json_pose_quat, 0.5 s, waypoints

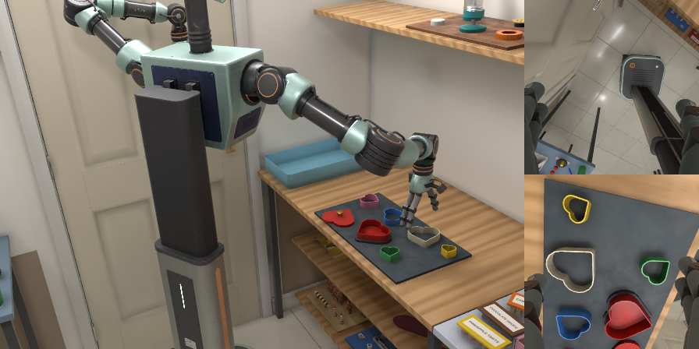R 363 -542 969, 0 -1 -100, -96 29 0, 126, tips 0 -75 146, 12 74 147, -12 74 147. L 314 326 1324, 0 0 -100, 0 -100 0, 126, tips 0 75 145, 12 -74 147, -12 -74 147. Base. Camera -1104 -1030 1852, 73 54 -43, 56 -82 -8
{"right": {"position": [0.363, -0.542, 0.969], "rotation": [0.003, 0.598, -0.802, 0.003], "gripper": 0.126, "thumb": [0.000, -0.075, 0.146], "index": [0.012, 0.074, 0.147], "middle": [-0.012, 0.074, 0.147]}, "left": {"position": [0.314, 0.326, 1.324], "rotation": [0.000, -1.000, 0.000, 0.001], "gripper": 0.126, "thumb": [0.000, 0.075, 0.145], "index": [0.012, -0.074, 0.147], "middle": [-0.012, -0.074, 0.147]}, "base": [0.000, 0.000, 0.000]}

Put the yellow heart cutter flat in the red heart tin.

{"right": {"position": [0.365, -0.549, 0.968], "rotation": [0.003, 0.672, -0.741, 0.002], "gripper": 0.105, "thumb": [0.000, -0.061, 0.146], "index": [0.012, 0.060, 0.147], "middle": [-0.012, 0.060, 0.147]}, "left": {"rotation": [0.000, -1.000, 0.000, 0.000]}, "base": [0.001, 0.000, 0.000]}
